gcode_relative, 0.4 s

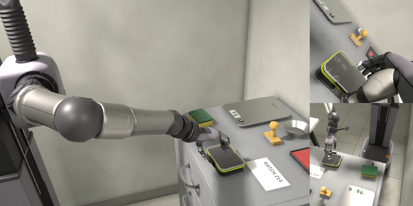R 559 -229 67, 23 1 -97, 97 6 23, 52, tips 15 8 105, 18 73 105, 3 73 105, -10 73 102. Camera 295 -881 644, 13 86 -49, 97 -20 -10

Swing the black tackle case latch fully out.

G91 G1 X19.1 Y1.9 Z-10.3 A-0.5 B7.7 C0.2 S52.6
M100 (thumb) -1.2 0.3 0.2
